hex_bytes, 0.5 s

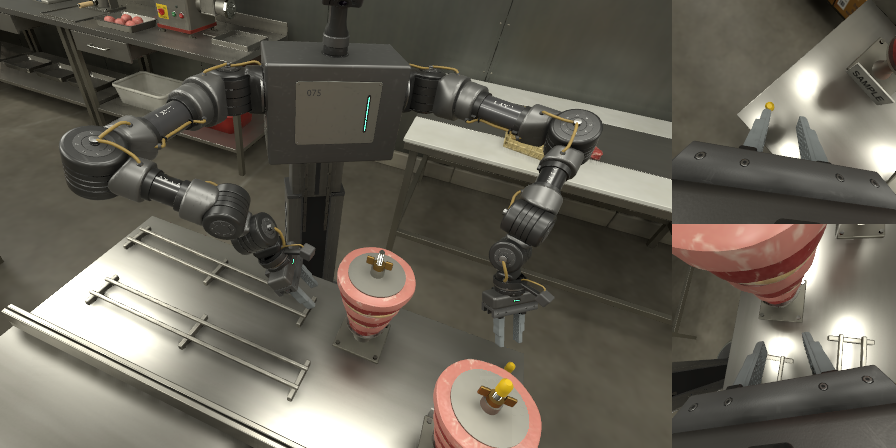R 0 693 540, 57 82 -4, -7 0 -100, 50. L 463 732 470, 16 87 -46, -97 5 -24, 37. Base. Camera 841, 6 66 75, 100 -9 0

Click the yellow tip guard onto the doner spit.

8008008008008008008B68186C7A057978F17B1AA9800800800
